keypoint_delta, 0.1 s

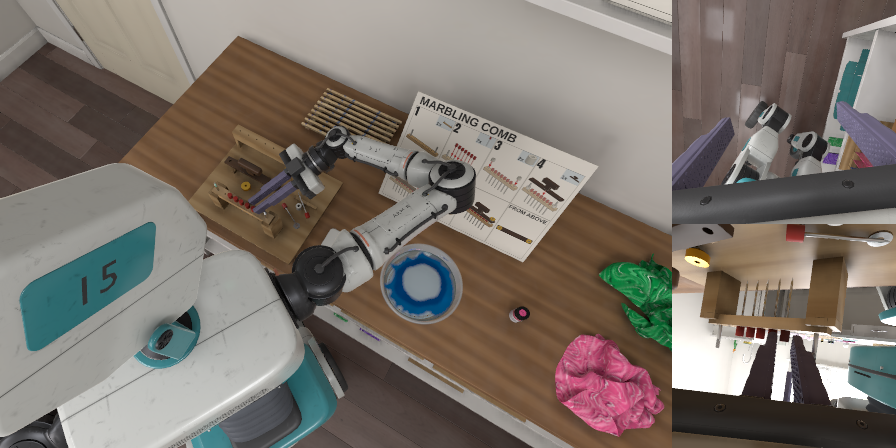R -196 890 430, -81 38 -45, 49 0 -87, 18. L -589 776 192, 0 100 0, 24 1 97, 128. Base. Camera 993, 0 92 39, 100 0 0

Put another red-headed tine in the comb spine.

R500498500500500500500501500 B500500500
